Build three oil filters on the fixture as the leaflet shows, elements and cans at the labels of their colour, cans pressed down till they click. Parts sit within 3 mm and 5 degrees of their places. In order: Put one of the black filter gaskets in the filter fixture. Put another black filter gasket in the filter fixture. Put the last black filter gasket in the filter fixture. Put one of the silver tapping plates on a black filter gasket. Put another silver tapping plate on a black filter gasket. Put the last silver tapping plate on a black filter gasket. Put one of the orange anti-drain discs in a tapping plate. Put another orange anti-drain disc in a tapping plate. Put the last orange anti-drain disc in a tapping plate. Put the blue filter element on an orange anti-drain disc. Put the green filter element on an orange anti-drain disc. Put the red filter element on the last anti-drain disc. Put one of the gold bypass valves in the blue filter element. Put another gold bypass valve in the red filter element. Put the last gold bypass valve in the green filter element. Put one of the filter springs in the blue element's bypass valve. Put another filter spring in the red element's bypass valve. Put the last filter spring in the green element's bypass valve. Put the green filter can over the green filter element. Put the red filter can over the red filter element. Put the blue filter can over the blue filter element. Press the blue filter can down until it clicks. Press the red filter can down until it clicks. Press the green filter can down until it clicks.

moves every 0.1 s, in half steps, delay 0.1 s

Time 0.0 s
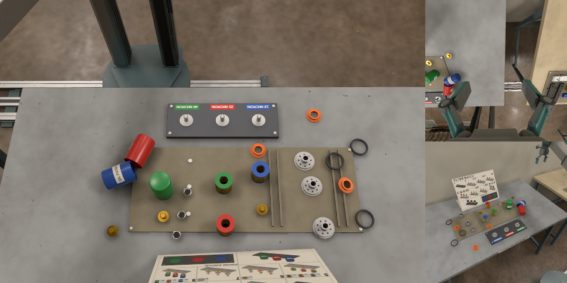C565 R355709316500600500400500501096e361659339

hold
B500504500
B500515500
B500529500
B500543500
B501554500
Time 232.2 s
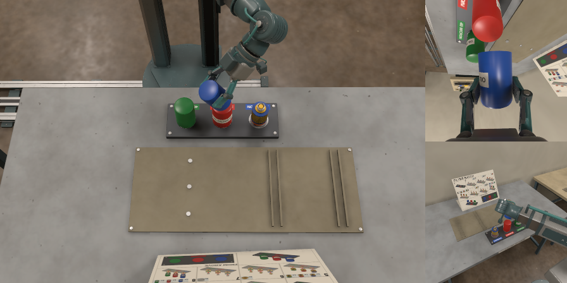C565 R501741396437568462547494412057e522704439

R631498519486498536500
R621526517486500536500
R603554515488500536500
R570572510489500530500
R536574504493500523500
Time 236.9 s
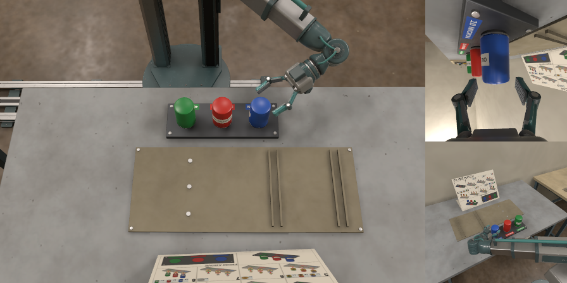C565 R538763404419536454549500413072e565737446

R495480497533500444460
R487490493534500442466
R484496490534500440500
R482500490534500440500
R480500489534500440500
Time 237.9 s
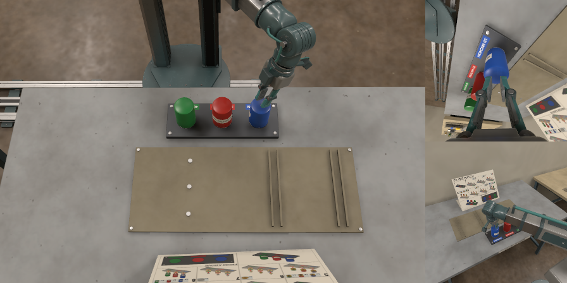C565 R533759402478597488549500413016e531704429

R498512498517500469500
R500514500510500482500
R500516500
R500518500
R500518500
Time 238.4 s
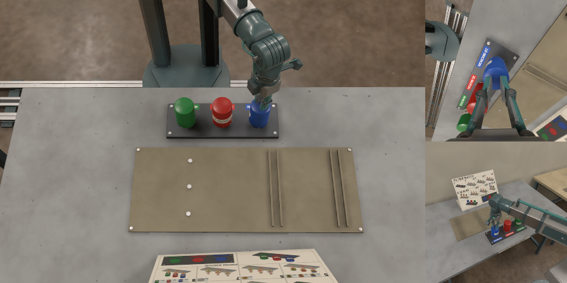C565 R532761401500600500549500413016e520705423

R500518500
R500524500
R500526500
hold
hold
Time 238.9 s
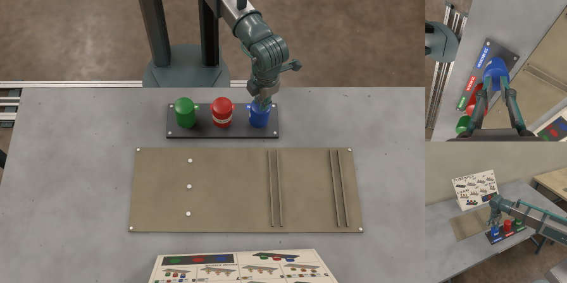C565 R532762401500600499549499413017e520706423

R500508500
R500494500
R496482501502500500497
R487470501500500500492
R463466502500500500500
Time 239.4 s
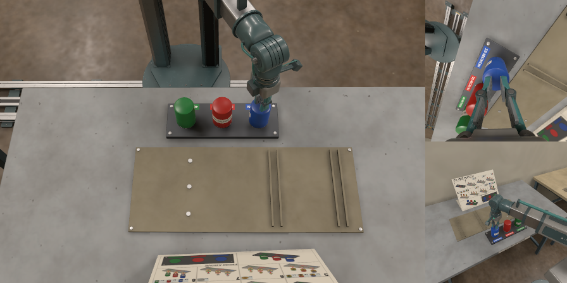C565 R532761401500600500549500413016e520705423

R436470502
R426482502500500500505
R446490502
R475498501
hold
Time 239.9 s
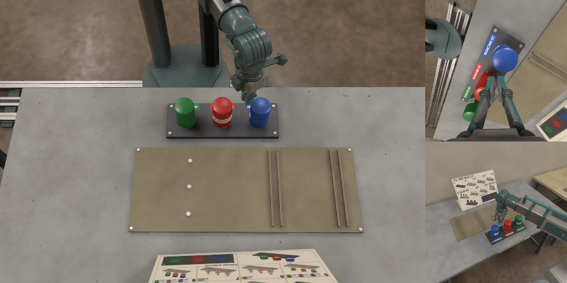C565 R521756401501600500549500413006e511701424

hold
R500500500
hold
R500498500
R496488501
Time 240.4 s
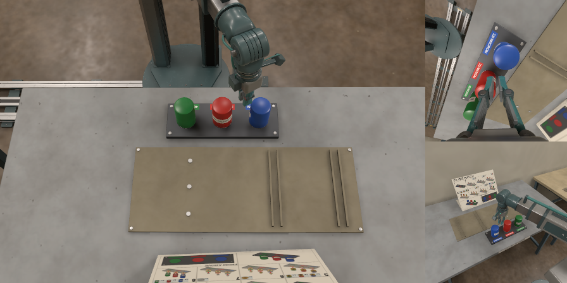C565 R520756401500600500549500413014e510701424

R485482501
R459488501
R436502500
R424520501
R428530500
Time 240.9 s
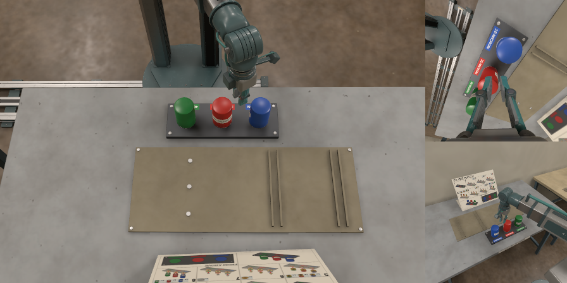C565 R515754401500600500549500413016e505699424

R449534501
R469532499
R488528499
R496522499
R498518500
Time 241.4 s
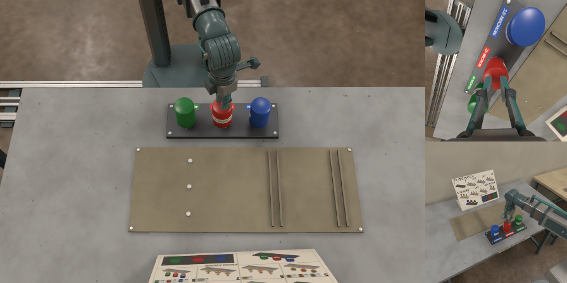C565 R505760401501600500549500413016e497705425

R500518500
R500524500
R500530500
R500530500
hold
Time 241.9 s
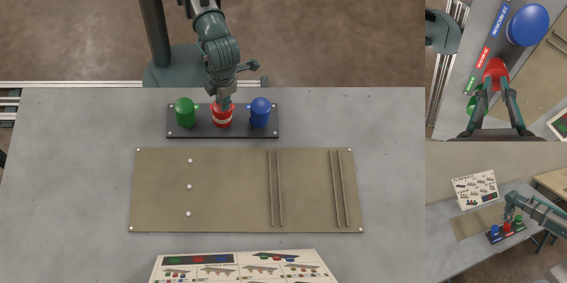C565 R505762401501600499549499413016e497706425

hold
R500510500
R500494500
R496482499
R487470501
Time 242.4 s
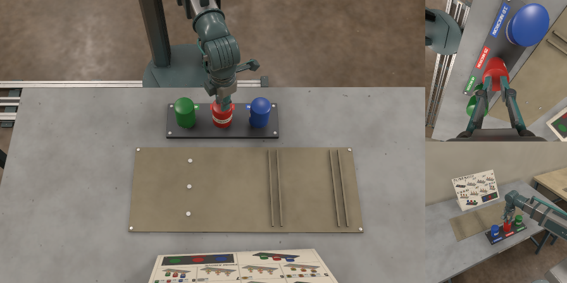C565 R505762401500600499549499413016e497706425

R461464501
R434468500
R426480500
R447492500
hold
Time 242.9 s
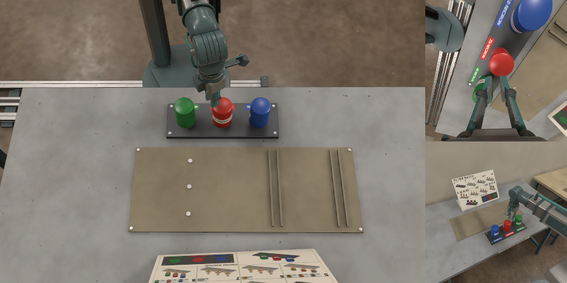C565 R496756401501600500549500413016e490701426

hold
hold
R496490501500500500500
R487482501
R463486500
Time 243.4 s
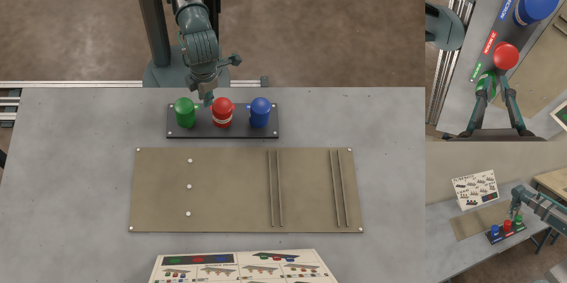C565 R493756401500600500549500413016e487701426

R438500500
R424518501
R426530502
R446534502
R467534501
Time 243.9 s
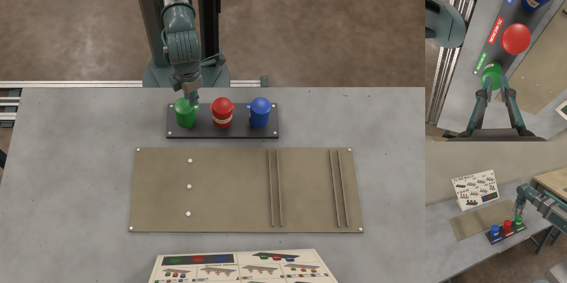C565 R481756402501600500549500413016e477701426

R485528501
R496522499
R500518500
R500518500
R500522500
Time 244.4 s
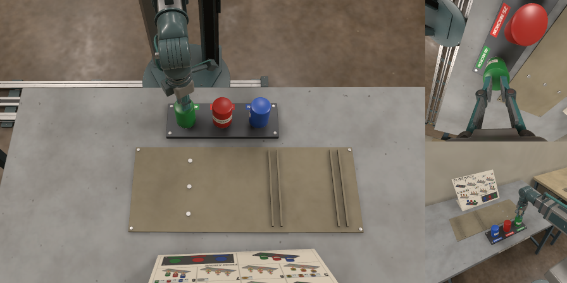C565 R477762402501600500549500413016e474706427

R500530500
R500530498
hold
R500528498
hold
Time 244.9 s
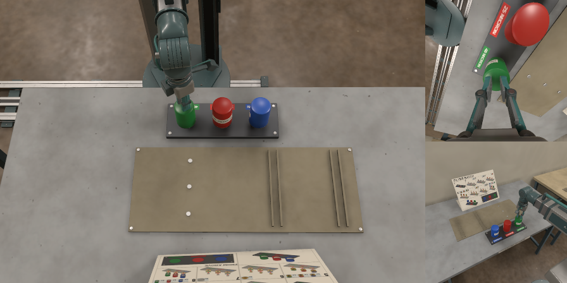C565 R477762402501600499549499413017e474706427

hold
R500516498
R500502498502500500540
R500474498502500500540
R500444500500500500540
R502416502500500500540
R502406502500500500540
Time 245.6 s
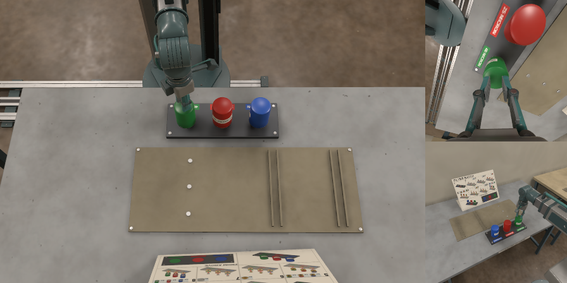C565 R477759401500600500549500413029e474703426

R500418500500500500540
R500434498500500500540
R500454500
R500470500
hold
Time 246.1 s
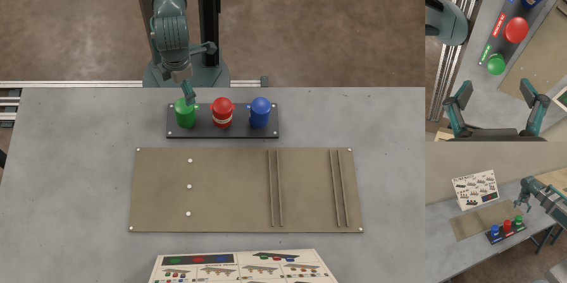C565 R477743402500600500549499413096e474690426

hold
hold
hold
hold
hold
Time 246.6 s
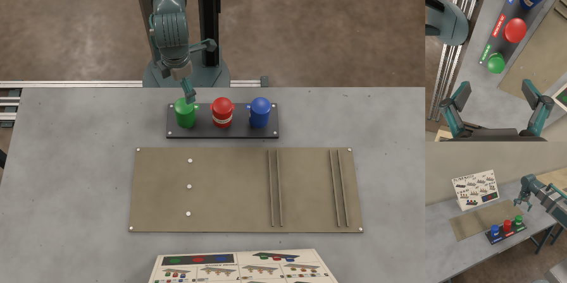C565 R477741402500600500549500413096e474689426

hold
hold
hold
hold
hold
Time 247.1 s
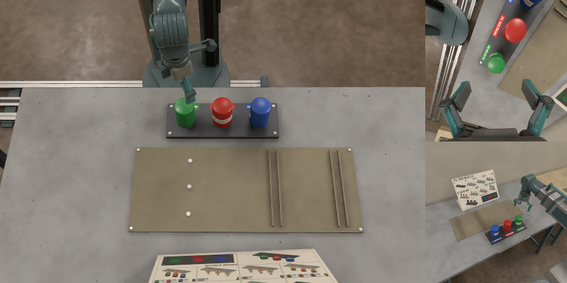C565 R477741402500600500549500413096e474689426

done
